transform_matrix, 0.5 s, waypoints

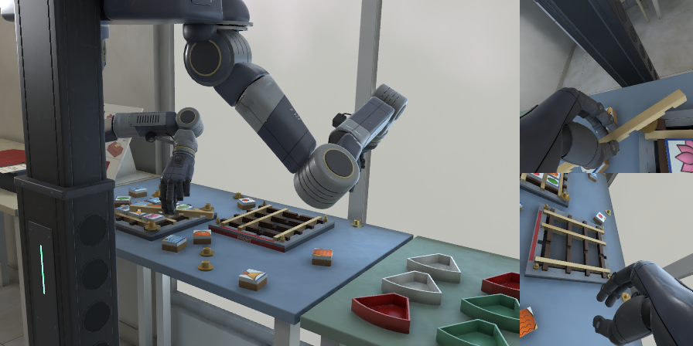R 443 -311 173, 0 0 -100, 50 87 0, 18, tips 15 30 124, 24 64 126, 7 64 125, -10 40 66, -22 39 60. L 239 81 83, -1 0 -100, 89 46 -1, 8, tips 15 -34 125, 24 -57 126, 6 -57 125, -10 -42 57, -22 -41 52. Base. Camera -691 -883 491, 78 58 -23, 60 -80 2
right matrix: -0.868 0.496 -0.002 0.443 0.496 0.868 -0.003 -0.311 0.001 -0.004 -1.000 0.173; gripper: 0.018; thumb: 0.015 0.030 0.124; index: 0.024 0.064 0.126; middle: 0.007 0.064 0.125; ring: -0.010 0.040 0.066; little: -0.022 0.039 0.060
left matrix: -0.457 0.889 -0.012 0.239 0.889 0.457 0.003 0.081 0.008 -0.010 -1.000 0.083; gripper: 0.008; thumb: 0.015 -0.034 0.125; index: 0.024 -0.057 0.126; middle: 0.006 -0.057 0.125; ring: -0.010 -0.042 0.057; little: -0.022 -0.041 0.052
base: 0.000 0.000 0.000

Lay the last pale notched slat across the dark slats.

right matrix: -0.868 0.496 -0.002 0.443 0.496 0.868 -0.002 -0.311 0.001 -0.003 -1.000 0.173; gripper: 0.019; thumb: 0.015 0.031 0.125; little: -0.021 0.039 0.060
left matrix: -0.818 0.575 -0.002 0.341 0.574 0.817 -0.056 -0.004 -0.031 -0.047 -0.998 0.081; gripper: 0.000; thumb: 0.016 -0.044 0.122; index: 0.023 -0.052 0.124; middle: 0.006 -0.052 0.124; little: -0.022 -0.042 0.051
